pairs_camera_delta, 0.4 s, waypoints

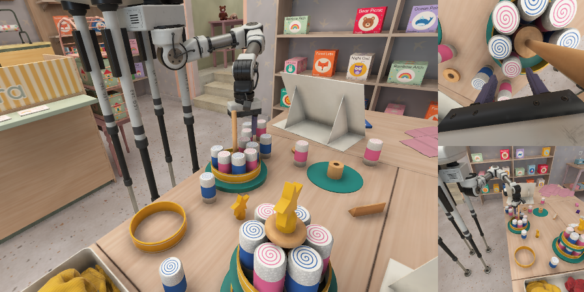R 95 -49 849, 7 87 48, -97 17 -18, 61. Base. Camera 1274, -6 -87 -49

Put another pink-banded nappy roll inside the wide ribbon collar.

position x=+13 y=-42 z=+66 rotation rx=+0.0 ry=-0.8 rz=-0.5 grip=+5 | base forward=+0 left=+0 turn_left=+0.0
